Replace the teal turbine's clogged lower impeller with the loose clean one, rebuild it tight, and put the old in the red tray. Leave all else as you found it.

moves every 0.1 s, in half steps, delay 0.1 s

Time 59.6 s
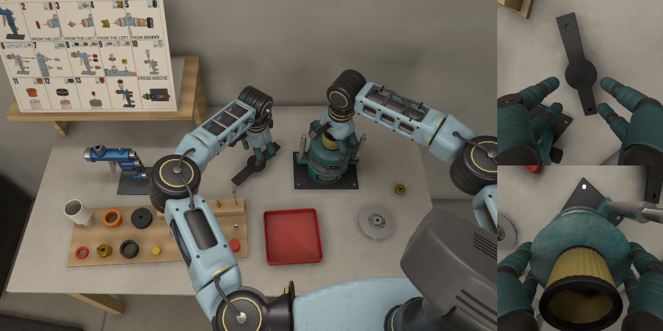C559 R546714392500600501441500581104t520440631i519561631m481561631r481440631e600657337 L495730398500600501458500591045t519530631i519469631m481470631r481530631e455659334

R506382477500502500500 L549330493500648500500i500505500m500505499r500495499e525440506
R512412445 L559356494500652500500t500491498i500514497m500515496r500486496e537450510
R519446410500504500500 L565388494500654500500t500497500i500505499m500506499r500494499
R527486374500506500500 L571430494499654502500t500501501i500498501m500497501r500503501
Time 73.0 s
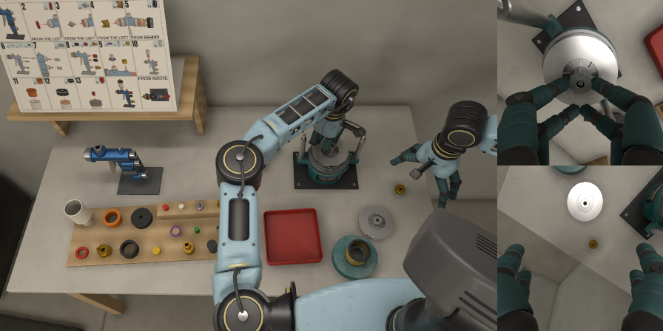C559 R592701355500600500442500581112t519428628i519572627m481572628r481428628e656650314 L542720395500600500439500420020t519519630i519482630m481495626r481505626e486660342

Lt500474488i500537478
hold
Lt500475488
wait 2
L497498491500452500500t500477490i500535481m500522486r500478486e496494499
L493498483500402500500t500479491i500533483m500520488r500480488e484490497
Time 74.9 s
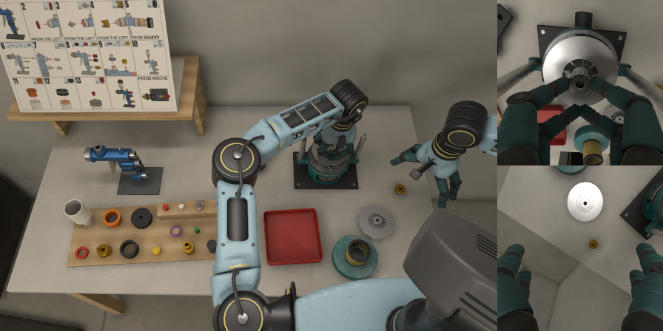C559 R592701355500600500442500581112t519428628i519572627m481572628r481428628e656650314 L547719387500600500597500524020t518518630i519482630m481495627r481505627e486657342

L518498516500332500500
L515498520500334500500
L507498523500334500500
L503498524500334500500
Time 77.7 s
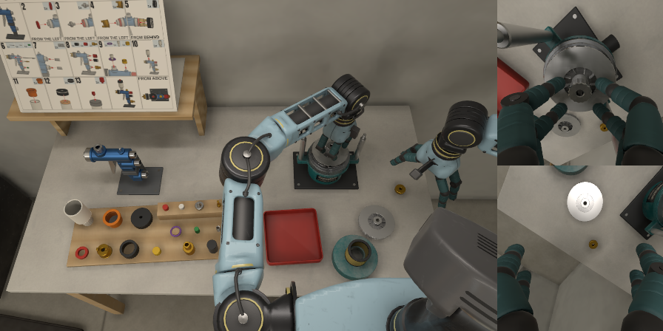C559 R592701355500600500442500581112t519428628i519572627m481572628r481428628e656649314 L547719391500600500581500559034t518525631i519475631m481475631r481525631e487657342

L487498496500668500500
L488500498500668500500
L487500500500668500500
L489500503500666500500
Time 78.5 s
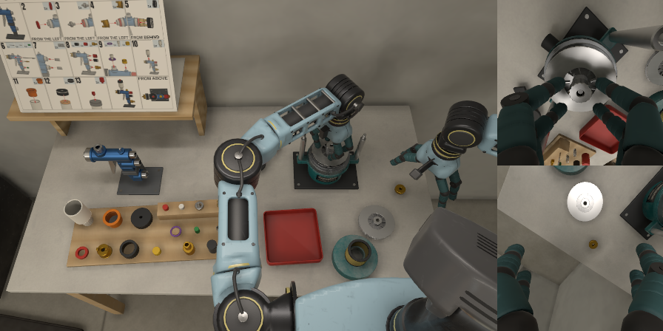C559 R592701355500600500442500581112t519428628i519572627m481572628r481428628e656649314 L544719391500600500541500409034t518525631i519475631m481475631r481525631e485659342

L486498516500668500500
L487498519500660500500t500494500i500506500m500505500r500495500
L493500515500618500500t500497500i500503500m500502500r500498500
L495500509500570500500t500492498i500512497m500512497r500488497
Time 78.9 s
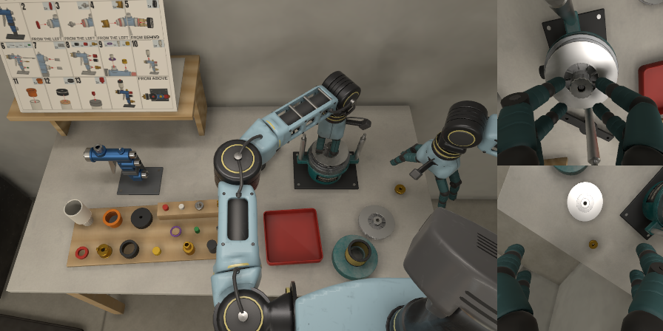C559 R592701355500600500442500581112t519428628i519572627m481572628r481428628e656649314 L542719394500600500457500410029t518523631i519477631m481477631r481523631e486660342

Lt500499500i500505500m500504500r500496500
Li500501500m500504500r500496500
Li500498500m500502501r500498501
Li500499500
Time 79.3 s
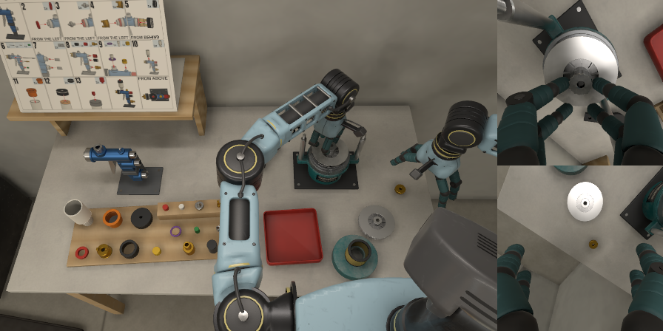C559 R592701355500600500442500581112t519428628i519572627m481572628r481428628e656649314 L542719395500600500439500420025t518522631i519480631m481483630r481517630e486660342

Lt500497499i500504499m500501500r500499500
Lt500490496i500516495m500512495r500488495
Lt500483494i500526490m500521490r500479490
Lt500481492i500529486m500524487r500476487
Lm500516491r500484491
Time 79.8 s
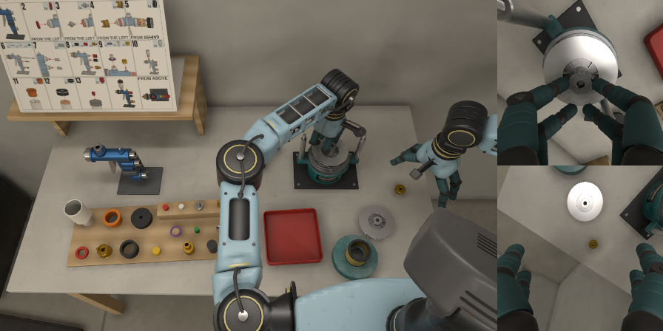C559 R592701355500600500442500581112t519428628i519572627m481572628r481428628e656649314 L542719395500600500439500421022t518520630i519481631m481493627r481507627e486660342

Lt500481492i500528486m500515492r500485492
hold
hold
L495498490500450500500
L491498482500402500500
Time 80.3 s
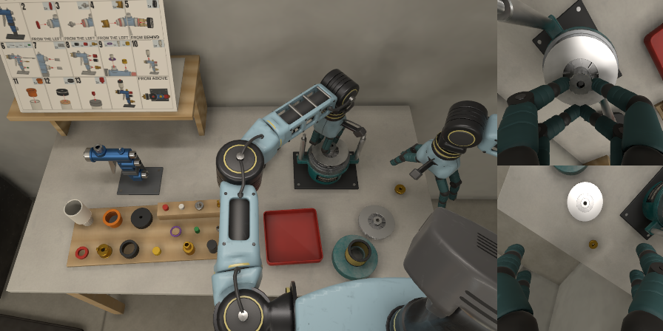C559 R592701355500600500442500581112t519428628i519572627m481572628r481428628e656649314 L542719395500600500442500418021t518519630i519482631m481495626r481505626e486660342

L492498474500360500500
L497498472500342500500e478490495
L501498471500336500500e486488498
L507498473501334498500
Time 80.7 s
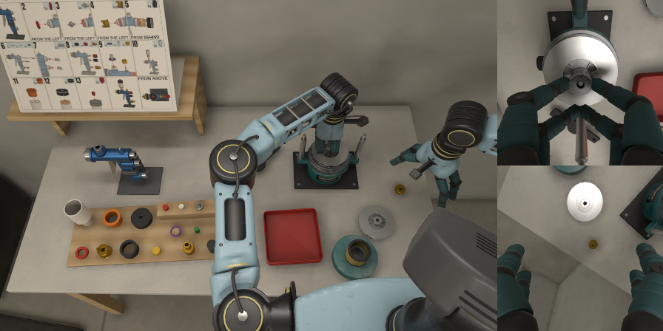C559 R592701355500600500442500581112t519428628i519572627m481572628r481428628e656650314 L541719392500600500504500400021t518519630i519482631m481495626r481505627e483659342

L513496475501332498500
L518498478501332498500
L520498483499332497500
L523498489498332499500
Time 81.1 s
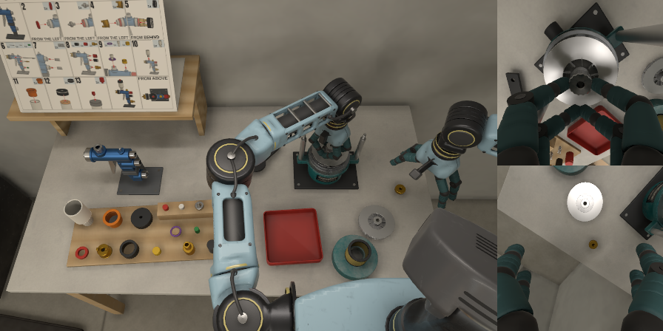C559 R592701355500600500442500581112t519428628i519572627m481572628r481428628e656650314 L543719388500600501580500440021t518519630i519482631m481495626r481505627e482658342

L525498494498332499500
L525498500500332500500
L523498506500332500500
L522498511502334501500
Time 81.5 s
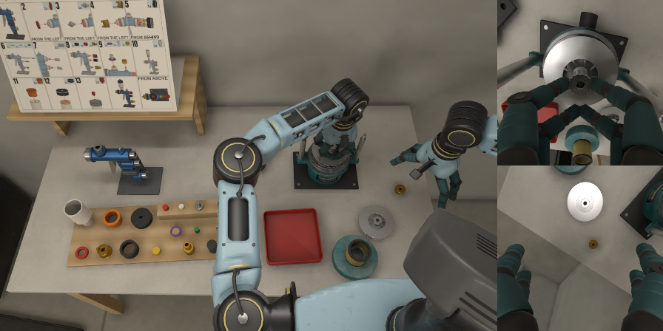C559 R592701355500600500442500581112t519428628i519572627m481572628r481428628e656650314 L547719388500600500594500535021t518519630i519482631m481495626r481505627e486657342

L518498516501334498500
L515498520503334499500
L508498521501332498500
L503498524500332500500t501482494i500529486e532492498
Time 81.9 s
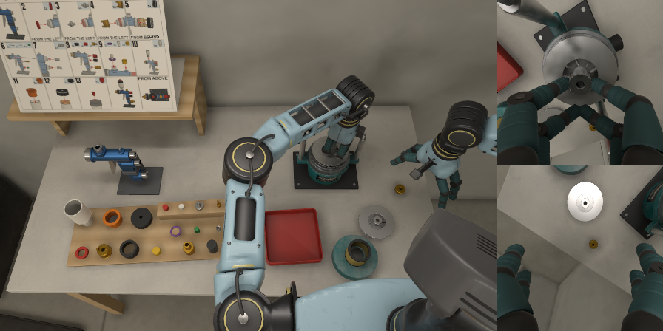C559 R592701355500600500442500581112t519428628i519572627m481572628r481428628e656650314 L550719391500600500533500594021t518519630i519482631m481495626r481505627e491657342

L496498524500332500500e528494499
L490496524500332500500
L485498520502332501500
L479498518500334500500
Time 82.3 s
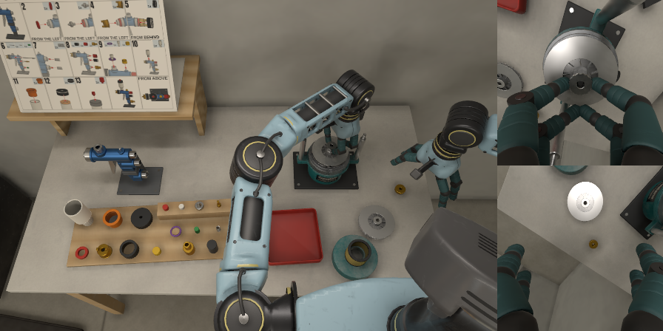C559 R592701355500600500442500581112t519428628i519572627m481572628r481428628e656649314 L550719394500600500457500590021t519519631i519482631m481495626r481505627e494656342

R497498497 L477498513500334500500
L474498508500334500500
L472498501500332500500
L474498496500348500500t500486495i500523490m500511494r500488494
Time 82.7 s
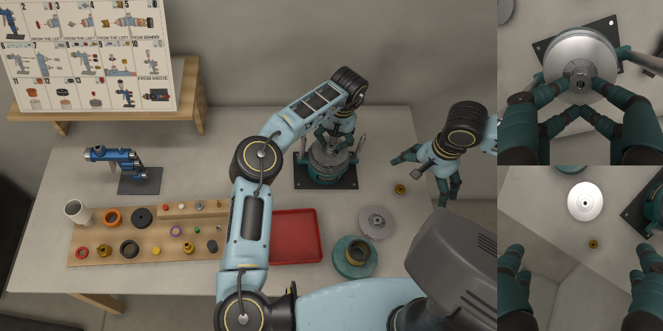C559 R592701355500600500442500581112t519428628i519572627m481572628r481428628e656649314 L547719397500600500403500524021t519519631i519482631m481495626r481505627e494656342

L486498491500430500500t500495498i500508497m500504498r500496498
L501498485500526500500t500501500i500499500m500499500r500501500
L510498482500606500500t500503500i500497500m500497500r500503500
L513498479500646500500t500505500i500496500m500495500r500505500
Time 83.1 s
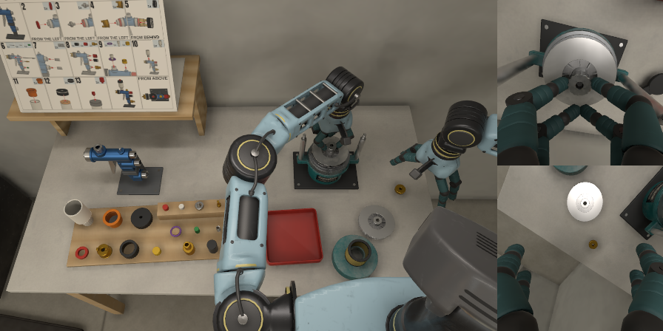C559 R592701355500600500442500581112t519428628i519572627m481572628r481428628e657649314 L546719396500600500400500499025t519520631i519479631m481493627r481507627e491655342

L511498480500662500500t500507500i500494500m500487502r500512502
L509498484500666500500t500503500i500497500m500486503r500514503
L506500487500668500500m500488503r500512503
L504500487500668500500m500492502r500508502
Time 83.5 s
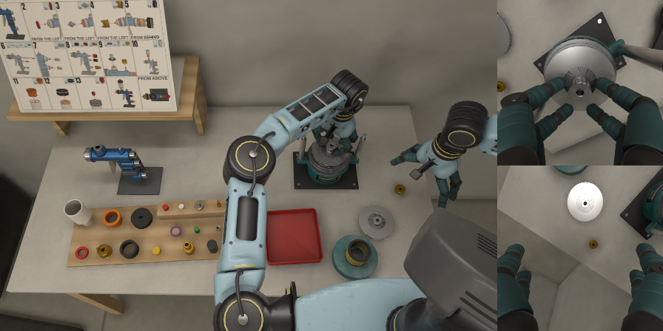C559 R592701355500600500442500581112t519428628i519572627m481572628r481428628e656649314 L547719393500600500434500576034t519525631i519475631m481480629r481520629e490656342

L502498488500668500500m500495502r500505502
L500498487502666501500m500497501r500503501
L498498487500666500500
L496498488500666500500
